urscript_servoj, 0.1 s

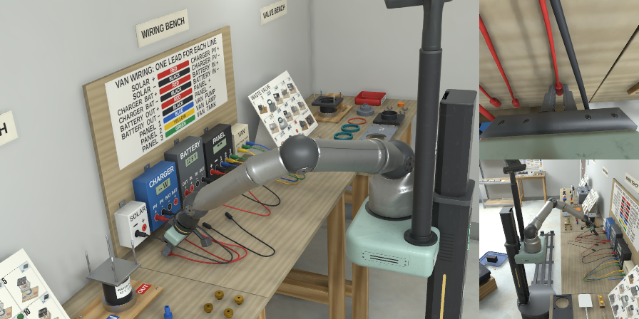R joints -65 67 -50 86 59 21 -1, 655 332 16, 57 -2 -82, 3 100 0, 14. Torso joints 488. Base. Camera -273 1567 951, 43 -81 -39, -90 -44 -8
servoj([-1.1421, 1.1744, -0.8792, 1.4943, 1.0384, 0.3699, -0.0153])
rq_move(224)
set_torso([0.488])
set_base([0.000, 0.000, 0.0000])

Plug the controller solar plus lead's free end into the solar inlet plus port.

servoj([-1.1662, 1.1424, -0.8938, 1.5267, 1.0257, 0.3763, -0.0126])
rq_move(255)
